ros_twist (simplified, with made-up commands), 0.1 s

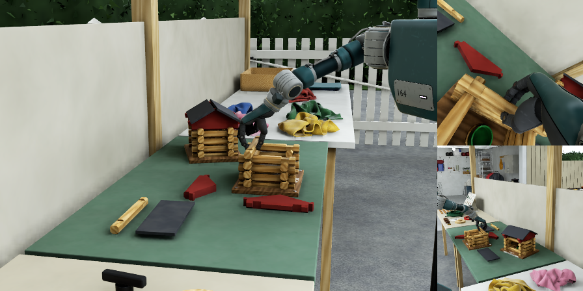R 287 -510 121, 0 -3 -100, 85 -52 1, 17, tips 15 30 124, 23 61 125, 6 62 125, -10 42 56, -22 42 51. Base. Camera 912 1058 524, -30 -92 -23, -95 31 -1

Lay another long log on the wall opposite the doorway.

twist: {linear: {x: -0.004, y: 0.000, z: -0.022}, angular: {x: 0.00, y: 0.00, z: 0.00}}
gripper: {position: 0.002}
thumb: {thumb_x: 0.000, thumb_y: 0.000, thumb_z: 0.000}
index: {index_x: 0.000, index_y: 0.000, index_z: 0.000}
middle: {middle_x: 0.000, middle_y: 0.000, middle_z: 0.000}
ring: {ring_x: 0.000, ring_y: 0.000, ring_z: 0.000}
little: {little_x: 0.000, little_y: 0.000, little_z: 0.000}
cmd_vel: {linear: {x: 0.000, y: 0.000}, angular: {z: 0.00}}
